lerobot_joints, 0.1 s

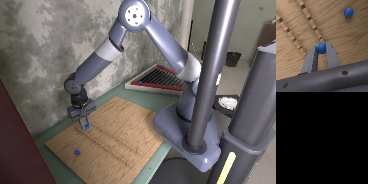R joints -58 51 79 1 50 51, 326 430 98, 0 1 -100, -12 99 1, 19. Torso joints 529. Base. Camera -269 546 615, 70 -49 -53, -59 -81 -3
{"j1.pos": -58.1, "j2.pos": 50.7, "j3.pos": 78.7, "j4.pos": 0.5, "j5.pos": 50.2, "j6.pos": 50.8, "grip.pos": 17, "t1.pos": 529.4, "forward.pos": 0.0, "left.pos": 0.0, "turn_left.pos": 0.0}

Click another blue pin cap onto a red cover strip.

{"j1.pos": -53.4, "j2.pos": 46.6, "j3.pos": 87.0, "j4.pos": 0.3, "j5.pos": 46.3, "j6.pos": 46.2, "grip.pos": 0, "t1.pos": 529.4, "forward.pos": 0.0, "left.pos": -0.1, "turn_left.pos": 0.0}
